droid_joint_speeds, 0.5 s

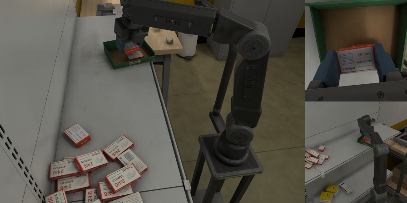R joints 23 4 84 -15 78 -134, 343 -243 60, 13 -32 -94, -93 -38 0, 55. Camera 390 489 474, -13 -72 -68, -99 16 2

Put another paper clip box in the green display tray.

[0.16, 0.13, -0.12, -0.05, -0.02, 0.06, 0.52]
